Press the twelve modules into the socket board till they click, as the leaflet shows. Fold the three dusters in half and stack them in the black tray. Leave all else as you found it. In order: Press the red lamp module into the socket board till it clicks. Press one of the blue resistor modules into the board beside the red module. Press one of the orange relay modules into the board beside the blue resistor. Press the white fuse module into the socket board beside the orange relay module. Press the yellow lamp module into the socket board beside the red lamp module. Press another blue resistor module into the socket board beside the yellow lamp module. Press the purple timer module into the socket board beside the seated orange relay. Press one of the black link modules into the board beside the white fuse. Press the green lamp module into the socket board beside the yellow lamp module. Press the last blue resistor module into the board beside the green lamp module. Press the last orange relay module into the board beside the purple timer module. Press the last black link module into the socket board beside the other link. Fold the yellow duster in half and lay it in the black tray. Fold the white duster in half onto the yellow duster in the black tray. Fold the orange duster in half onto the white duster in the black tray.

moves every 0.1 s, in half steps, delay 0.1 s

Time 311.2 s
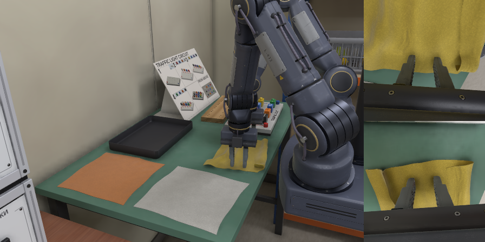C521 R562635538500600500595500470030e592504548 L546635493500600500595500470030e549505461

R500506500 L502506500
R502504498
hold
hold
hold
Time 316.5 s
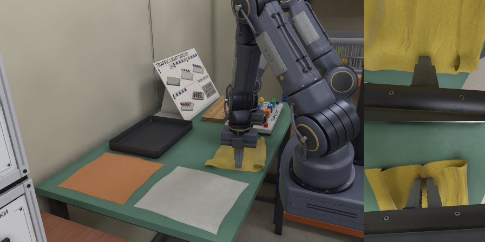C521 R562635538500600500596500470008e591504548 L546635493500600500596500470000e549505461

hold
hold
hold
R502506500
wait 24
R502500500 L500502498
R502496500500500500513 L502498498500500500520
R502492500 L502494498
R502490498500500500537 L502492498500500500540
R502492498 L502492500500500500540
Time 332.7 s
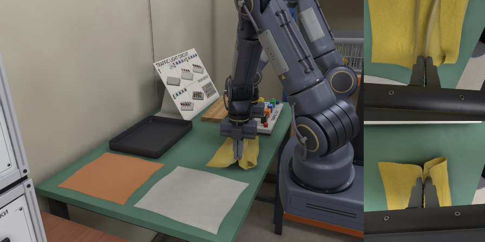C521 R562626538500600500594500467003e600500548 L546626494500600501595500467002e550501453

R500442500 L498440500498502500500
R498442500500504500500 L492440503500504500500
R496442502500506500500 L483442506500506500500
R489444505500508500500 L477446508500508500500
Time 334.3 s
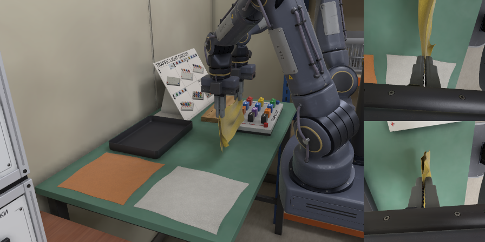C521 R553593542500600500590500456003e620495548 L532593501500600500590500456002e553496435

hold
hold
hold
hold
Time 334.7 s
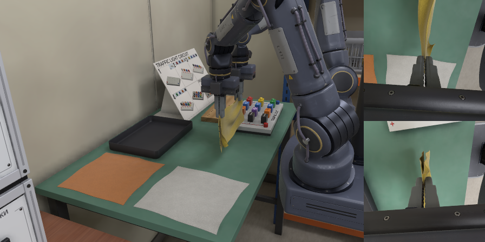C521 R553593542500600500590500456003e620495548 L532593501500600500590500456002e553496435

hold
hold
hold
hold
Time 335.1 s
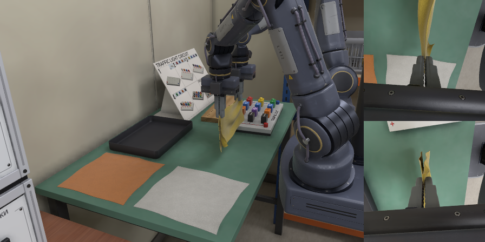C521 R553593542500600500590500456003e620495548 L532593501500600500590500456002e553496435

hold
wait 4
R494498503 L494498501
R485498509 L483498506
R476498514 L473498511
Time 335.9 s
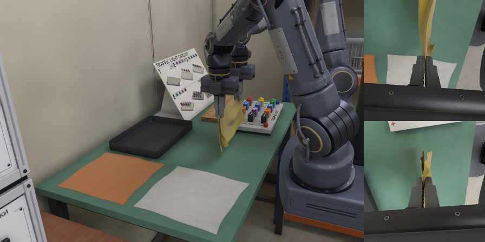C521 R551593543500600500590500456003e619495548 L530593501500600500590500456002e552496436

R470498517 L467498513
R460496520502500502500 L458496518502500504500
R451496525503500506500 L450496521501500506500
R441496530505500511500 L439496526505500511500
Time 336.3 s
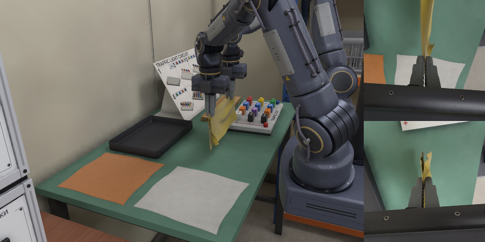C521 R544592547499600500590501456003e615496548 L523592505499600501590501456002e550498439

R434496534507500515500 L435496530507500513500
R432494535508500517500 L430496531508500517500
R430494537510500517500 L428496533508500519500
R430494535510500517500 L428494531508500519500
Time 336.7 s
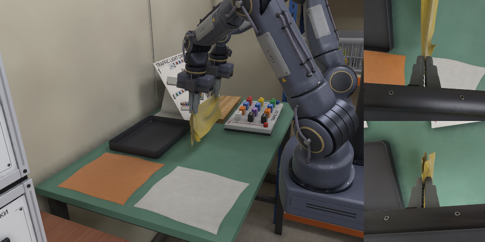C521 R530592554490599505589511457003e607498549 L509592511490599505589512456002e546500444

R432494535508502517500 L427494529508500517500
R432494537508500517500 L427494531508500517500
R430496539510500519500 L427496531508500519500
R430496537510500517500 L427498531508500519500
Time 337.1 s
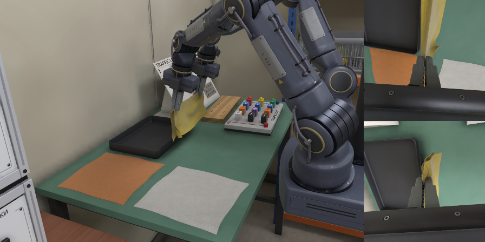C521 R513591563476597511587526458003e598501550 L492591520477597512587526457002e542504450

R430496537508502517500e463522510 L427498531508500519500
R428498537510502517500e461526512 L427498531508500519500
R432502537510500519500e463526508 L428500531508500517500
R432502535510500519500e459526504 L428502531508498517500
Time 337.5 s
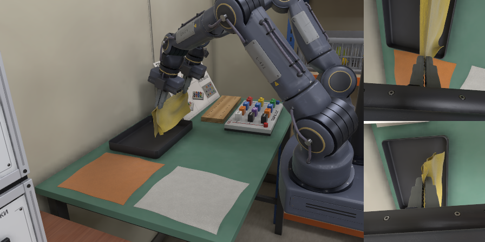C521 R500591569467593516583537459003e592505551 L479591526467593517583537459002e539508454

R430502537508500517500 L427504531508498519500
R430502537508500517500 L427504531508500519500
R432504537510500517500 L428504531508500519500
R430504537510500517500 L427504531508500519500
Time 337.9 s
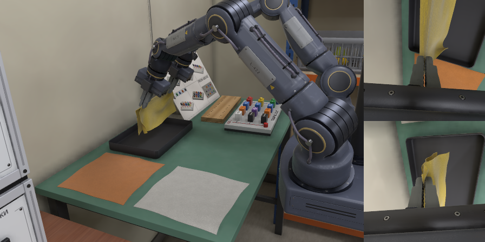C521 R485592577456587521578549462003e584511552 L463592534456587522578549461002e534514460

R432504535508502517500 L429504529507498515500
R434506534 L431508529505498511500
R438510532504500504500 L435512528
R443518530 L439518524
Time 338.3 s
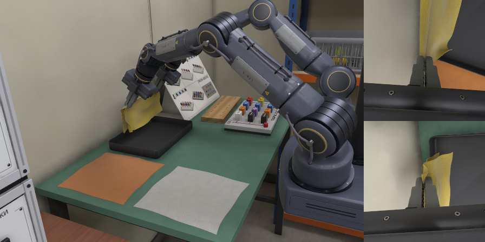C521 R471594583449582525574557464003e575519553 L449594541449582525574557464002e529524467

R451524525 L448524519
R464524518 L461526512
R473524513 L471524509
R483520510 L479520504
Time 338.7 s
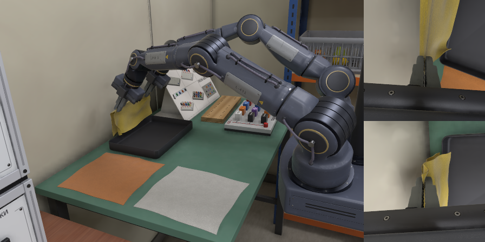C521 R460599588449582525574557464003e566531555 L439599545449582525574557464002e523538473

R489516507 L486516501
R495506506 L492508497
hold
hold
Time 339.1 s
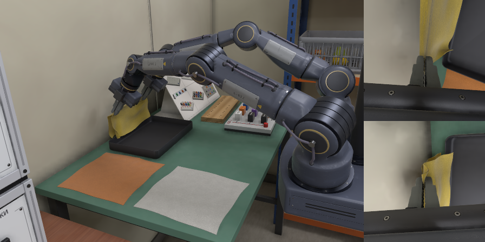C521 R458602589448582525574557464003e563537555 L436602546449582526574557464002e521544475

hold
hold
hold
hold
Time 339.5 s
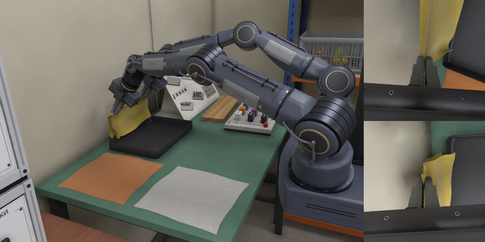C521 R458602589448582525574557464003e563537555 L436602546449582526574557464002e521544475

hold
hold
hold
hold
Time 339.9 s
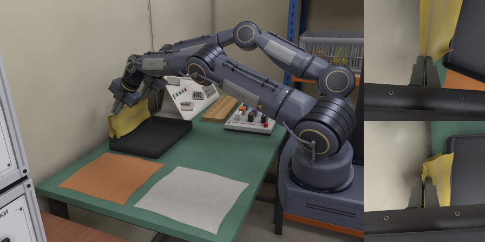C521 R458602589448582525574557464003e563537555 L436602546449582526574557464002e521544475

hold
hold
hold
hold
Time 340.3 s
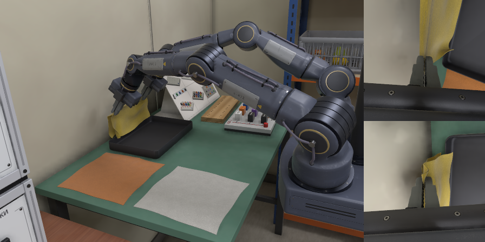C521 R458602589448582525574557464003e563537555 L436602546449582526574557464002e521544475

hold
hold
hold
R508502499 L505502494
R512508497 L509506493
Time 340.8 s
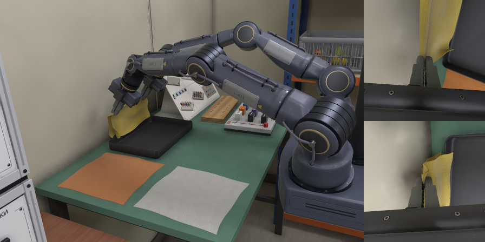C521 R458602589448582525574557464003e563537555 L436602546449582526574557464002e521544475

R517514496 L515512489
R521518494 L519516488
R527518491 L524520484
R531518487 L528520483
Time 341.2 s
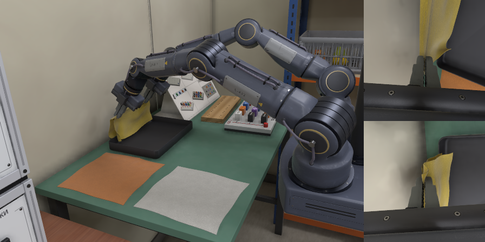C521 R461606588448582525574557464003e565534555 L440606545448582526573558464002e522539473

R534516485 L532518479
R536514486 L534514479
R538512486 L534512479
R538512486 L534512479
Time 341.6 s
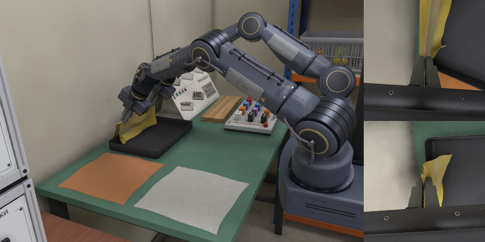C521 R467609585448582525574558464003e567529554 L445609542448582526573558464002e524534472

R536512486 L532514479
R536514486 L532514479
R536514486 L534514479
R536516486e510486497 L532514479
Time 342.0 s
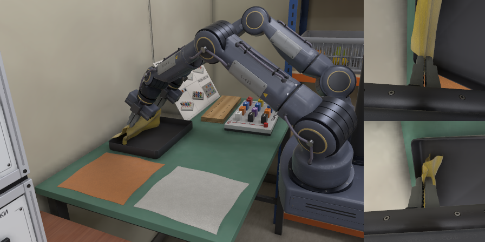C521 R474613581448582525574558464003e570523551 L453613538448582526573558464002e528527470

R533514487e508488497 L530514481
R531514489 L528514485
R525508492 L522510486
R519506494 L515506487
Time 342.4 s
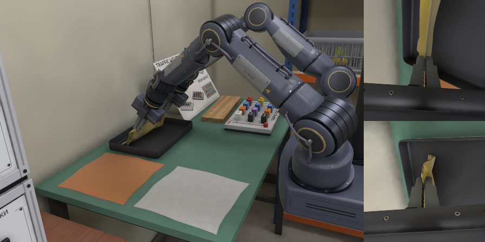C521 R479616579448582525574558464003e572521551 L458616536448582526573558464002e531525471

L509502491
hold
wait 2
R502492502 L496492498
R498486504 L492486499
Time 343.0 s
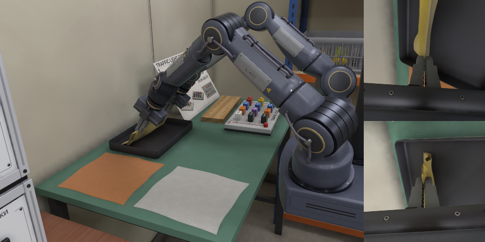C521 R480616578448582525574558464003e572520550 L459616535448582526573558464002e532524471

R491478507 L488480501
R487474511 L486474503
R483466512 L479466506
R478460514 L475460508
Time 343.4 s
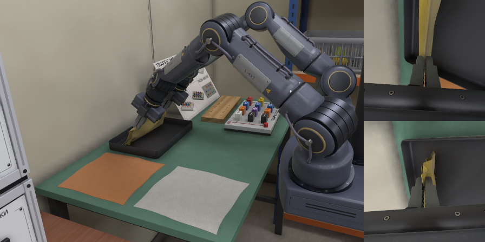C521 R478613579448582525574557464003e572520551 L457613536449582526574557464002e531524470

R476456514503502506500 L473456509503500506500
R474454515507502513500 L471454509507500513500
R472452515508500517500 L469452511506500517500
R470452517508500517500 L467452513508498517500
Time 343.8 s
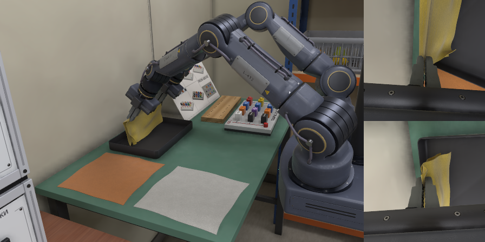C521 R472603582444578527570562465003e573520551 L450604539444578528570562465002e530524469

R468458519508500517500 L465460512508498517500
R462462520510500517500 L460464514508500519500
R459470524510502517500 L456470518508500519500
R457476524509502515500 L454476519506498517500
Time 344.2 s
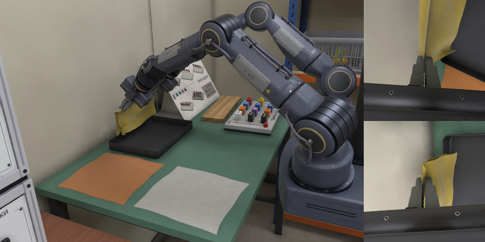C521 R465596586436570531563571469003e572521550 L444597543437570532563571469002e530525471

R455482524505500511500 L454482519505498511500
R455488524 L454488519
R458498522 L454498517
R462508522 L458508516
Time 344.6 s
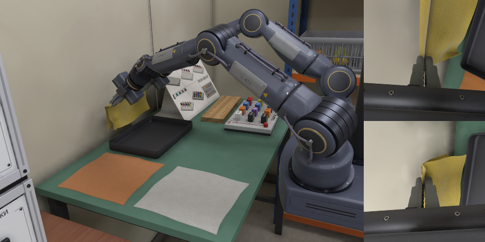C521 R455593590431565533558576472003e567527551 L434593548431565534558576472002e527532474

R470522517 L467524511
R483532512 L479534506
R493534507 L490534501
R502532502 L498532498
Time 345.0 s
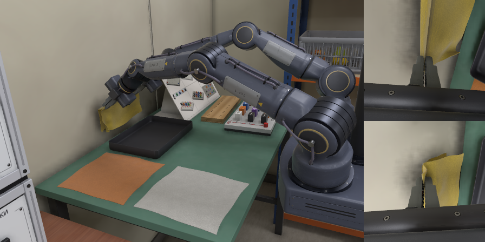C521 R448597594431565533558576472003e562538553 L427598551432565534558576472002e522544477

R504526500 L501526494
R504518500 L501518494
R504508500 L501508494
hold
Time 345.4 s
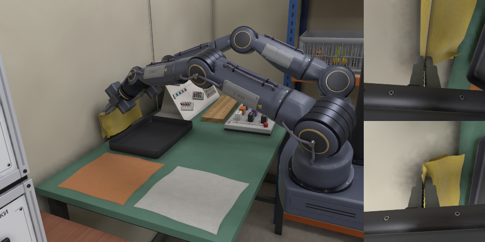C521 R448603594431564533558576472003e560540553 L426603551431564534558577472002e522547478

hold
hold
hold
hold
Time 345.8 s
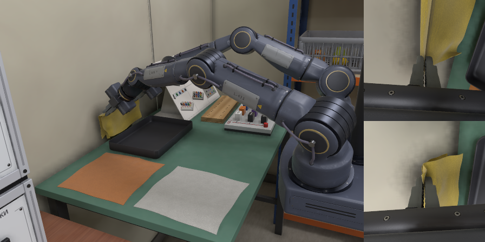C521 R448604594431564533558576472003e560541553 L426604551431564534558577472002e522547478

hold
hold
hold
R504500500 L503502494
